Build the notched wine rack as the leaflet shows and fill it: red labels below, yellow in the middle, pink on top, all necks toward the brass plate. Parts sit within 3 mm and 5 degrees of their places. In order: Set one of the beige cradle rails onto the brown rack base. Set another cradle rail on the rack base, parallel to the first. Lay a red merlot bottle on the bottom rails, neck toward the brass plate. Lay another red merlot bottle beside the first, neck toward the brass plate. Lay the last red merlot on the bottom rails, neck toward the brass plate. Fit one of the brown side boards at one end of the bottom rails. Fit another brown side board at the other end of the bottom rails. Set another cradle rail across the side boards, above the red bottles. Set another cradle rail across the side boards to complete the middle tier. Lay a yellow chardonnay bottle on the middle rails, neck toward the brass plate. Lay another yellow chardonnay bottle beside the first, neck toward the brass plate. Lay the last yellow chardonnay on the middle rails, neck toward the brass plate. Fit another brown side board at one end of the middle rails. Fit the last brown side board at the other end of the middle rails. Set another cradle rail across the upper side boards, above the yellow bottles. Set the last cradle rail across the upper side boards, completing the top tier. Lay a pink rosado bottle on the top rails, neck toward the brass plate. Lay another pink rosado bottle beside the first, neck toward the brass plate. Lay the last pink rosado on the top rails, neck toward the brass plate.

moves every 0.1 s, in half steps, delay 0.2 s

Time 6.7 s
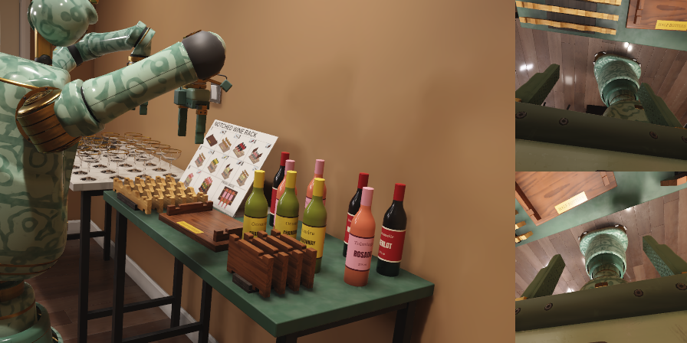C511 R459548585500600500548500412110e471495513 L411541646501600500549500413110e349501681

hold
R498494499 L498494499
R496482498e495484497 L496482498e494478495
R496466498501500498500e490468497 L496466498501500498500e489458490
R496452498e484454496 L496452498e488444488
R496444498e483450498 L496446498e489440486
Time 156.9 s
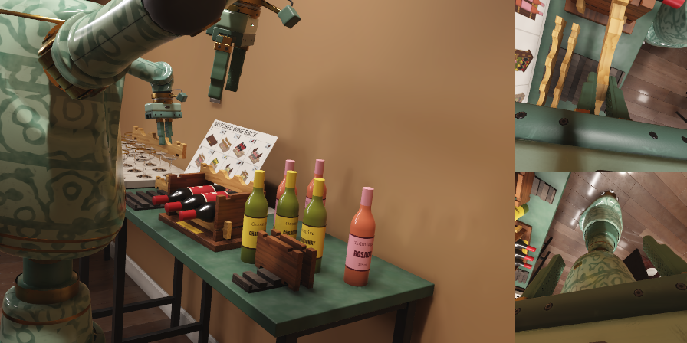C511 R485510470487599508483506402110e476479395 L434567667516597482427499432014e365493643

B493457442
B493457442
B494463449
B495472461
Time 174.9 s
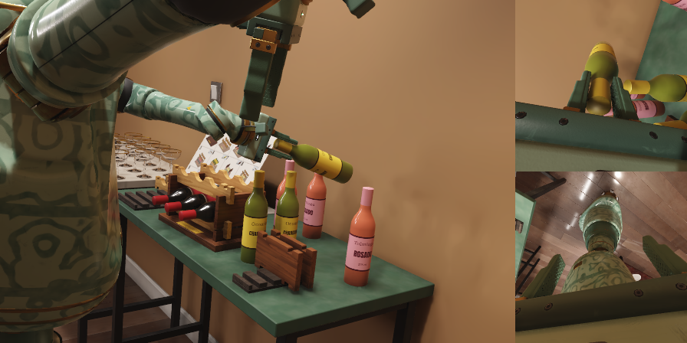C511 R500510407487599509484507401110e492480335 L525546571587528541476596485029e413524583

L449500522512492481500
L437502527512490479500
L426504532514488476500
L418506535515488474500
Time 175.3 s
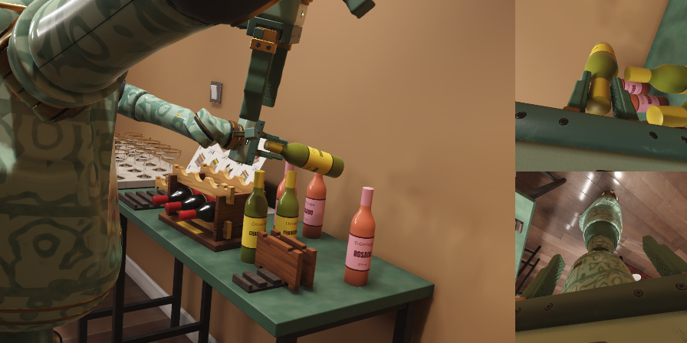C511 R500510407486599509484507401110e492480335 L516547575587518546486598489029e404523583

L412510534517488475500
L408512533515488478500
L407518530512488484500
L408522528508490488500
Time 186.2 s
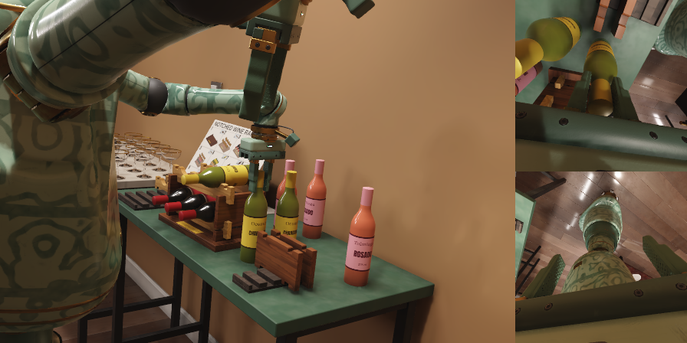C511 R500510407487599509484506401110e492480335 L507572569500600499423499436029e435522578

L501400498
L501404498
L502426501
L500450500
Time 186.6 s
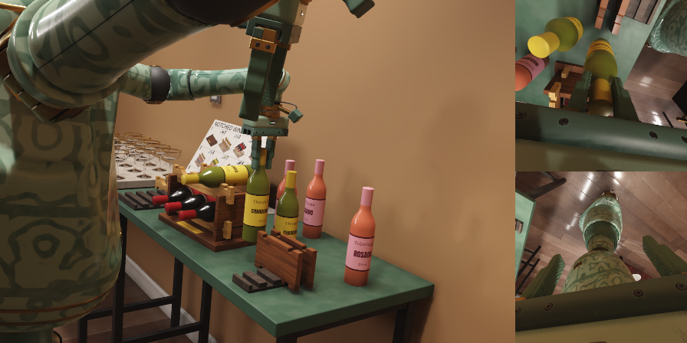C511 R500510407487599509484506401110e492480335 L507555569500600499423499436029e436513579

L500472500
hold
hold
hold
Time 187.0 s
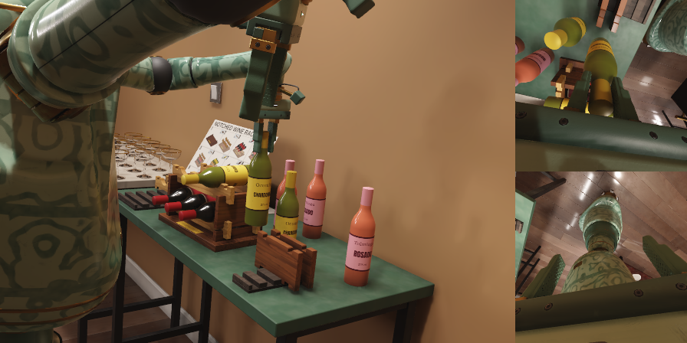C511 R500510407487599509484506401110e492480335 L507549569501600499423500436029e437510579

L495492502501500498500
L489486504503500495500
L483478507506500492500
L478472509510498489500
L469462514512498484500
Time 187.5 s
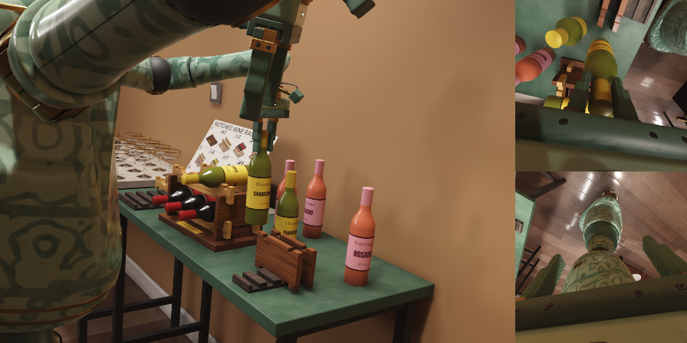C511 R500510407487599509484506401110e492480335 L506548569502600500423502436029e435510580

L460454518516498481500
L451446523520498478500
L446440527521498475500
L448438532523496471500
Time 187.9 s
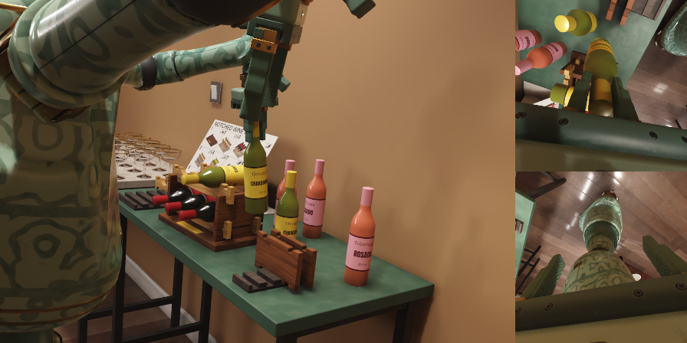C511 R500510407486599509484506401110e492480335 L499540573515598511425519436029e422507585

L451444536523494471500
L457454541525490472500
L463462547526488475500
L473470554526486475500
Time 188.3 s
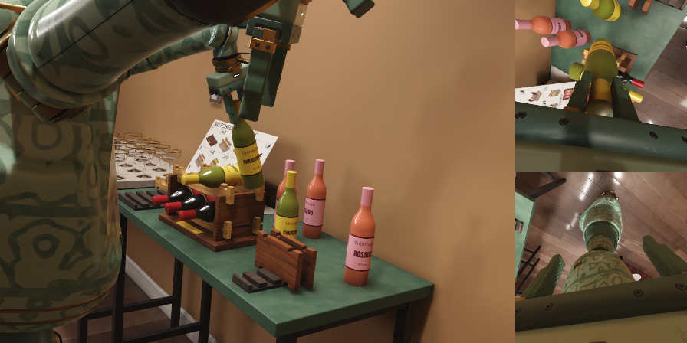C511 R500510407486599509484507401110e492480335 L489529580534590527434543439029e404503586

L480478559526482475500
L484488564527480478500
L489494568526478479500
L490500569525478481500
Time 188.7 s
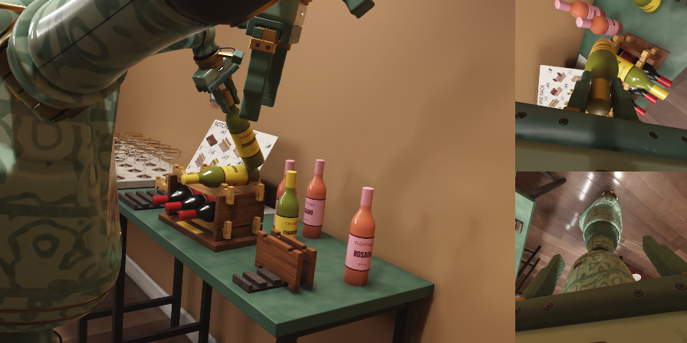C511 R500510407487599509484507401110e492480335 L484525591545576547450565442029e391501585

L488504565527480482500
L481512556527484482500
L476518544529490483500
L470530530529496483500
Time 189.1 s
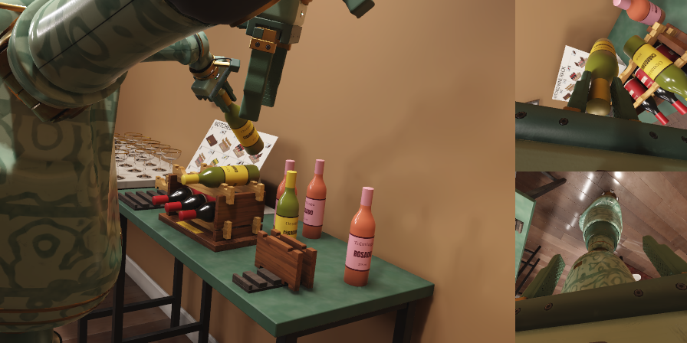C511 R500510407487599509484506401110e492480335 L482526605546560566468580450029e385500584

L463540520529502483500
L457552506527508482500
L451560496527512482500
L446568487527516482500
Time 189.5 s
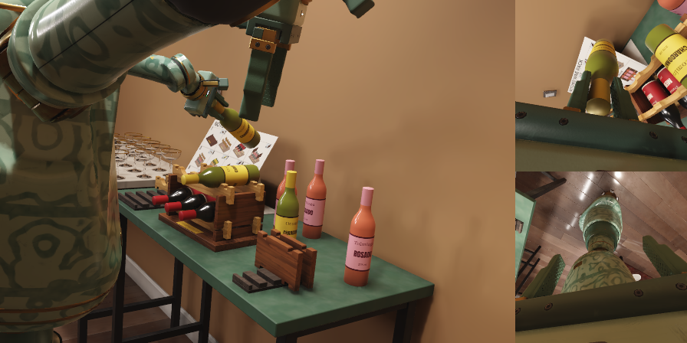C511 R500510407487599509484506401110e492480335 L477533611552539576480592466029e376496581

L446570482527520482500
L450570480525520481500
L455566478523520480500
L461560480520518483500
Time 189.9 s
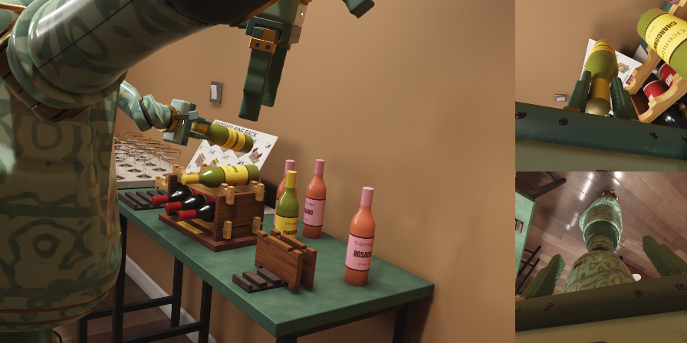C511 R500510407487599509484507401110e492480335 L466548609566518573490598484029e373495579

L468550484517514484500
L476540486513510487500
L483530489510508489500
L489518495508506493500
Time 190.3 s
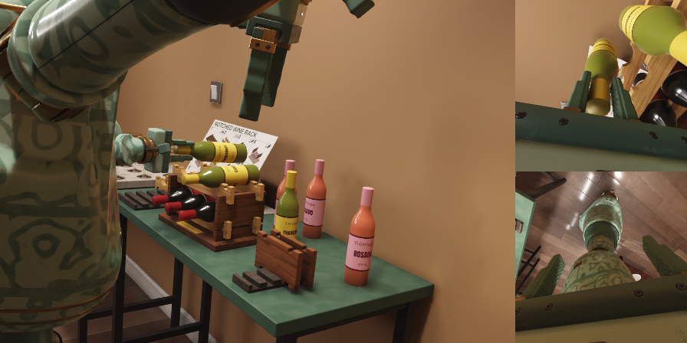C511 R500510407487599509484507401110e492480335 L458561606575502567501600496029e378502581

L495510497
hold
hold
L500492500505500494500
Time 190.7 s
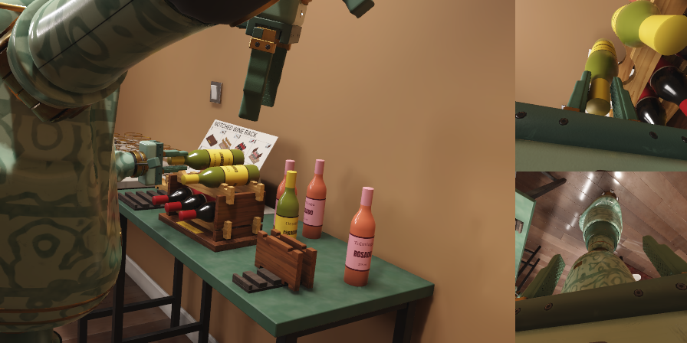C511 R500510407487599509484507401110e492480335 L456566605577499564503600499029e379504582

L500492500506500492500
hold
hold
L500494500504500496500
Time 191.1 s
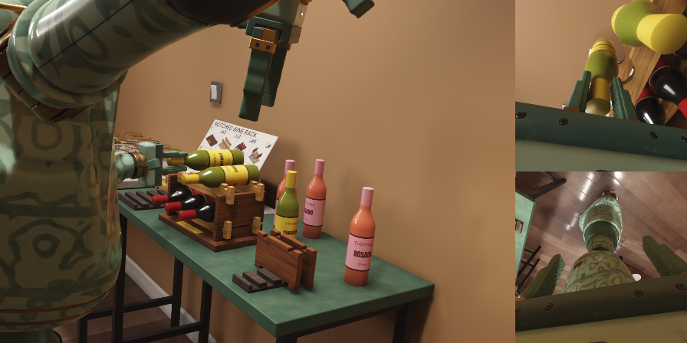C511 R500510407487599509484506401110e492480335 L456566605577497564504600500029e380505582

hold
L501496498
L501498498
L501504498
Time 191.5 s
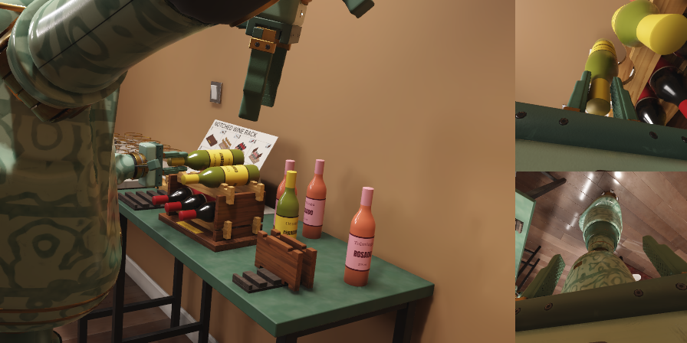C511 R500510407487599509484506401110e492480335 L456566605577497564504600500029e380505582

L500510500
L501514498502500496500
L501512498
L501510498
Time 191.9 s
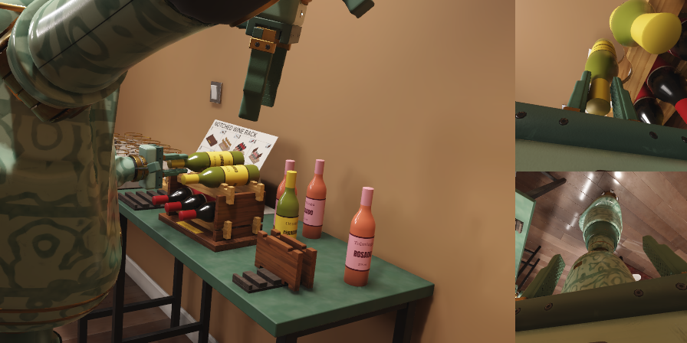C511 R500510407487599509484506401110e492480335 L457569605577497564505600500029e381507582

L501510498
L501510498
L498508499
L498506499
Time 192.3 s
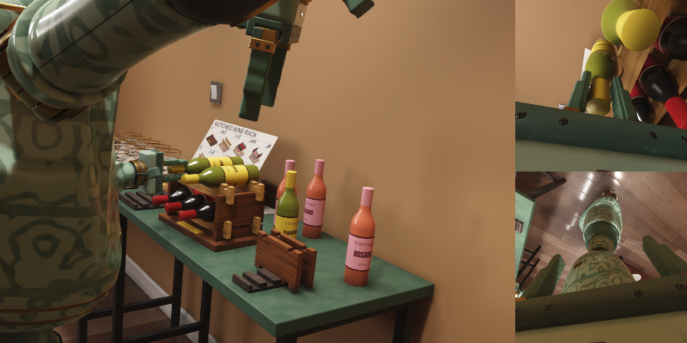C511 R500510407487599509484506401110e492480335 L457572604577497564504600499029e383510583

L498504499
hold
hold
hold
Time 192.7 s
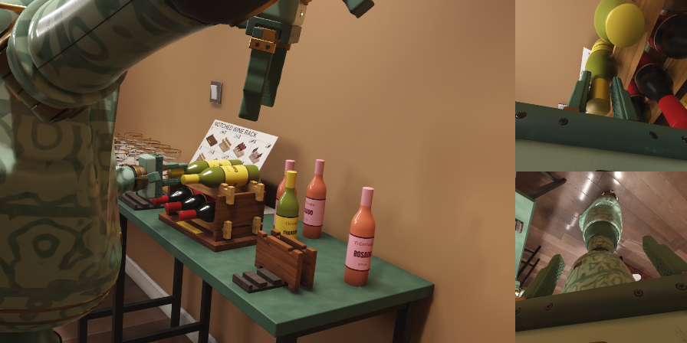C511 R500510407487599509484507401110e492480335 L457574605576496564505600500029e384512583

L501500498498500504530
hold
hold
hold
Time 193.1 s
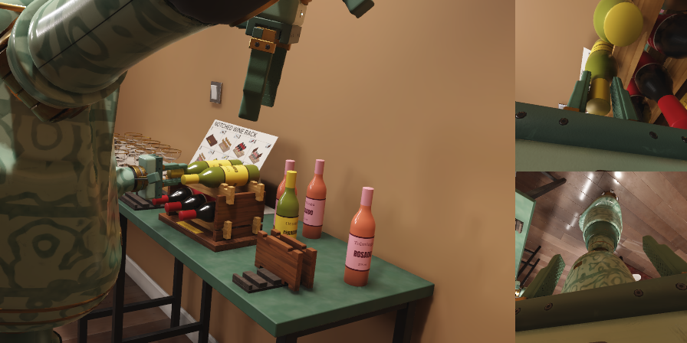C511 R500510407487599509484507401110e492480335 L457574604576498565504600499055e384511583

hold
hold
hold
L494498495
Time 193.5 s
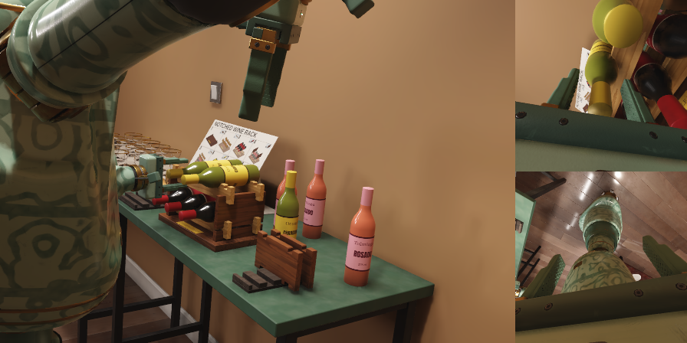C511 R500510407487599509484507401110e492480335 L457574604576498564504600499059e384511583

L484498488
L470500476501500498500
L461500465
L464502451499500497500
L473502437497498496500
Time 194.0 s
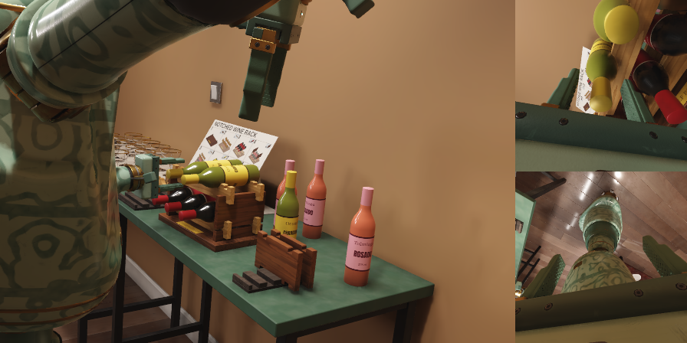C511 R500510407487599509484507401110e492480335 L452574601576497565504600499059e383511583

L498502428493496496500
L525502423490496497500
L551502420487496498500e540546500
L563502417486494497500
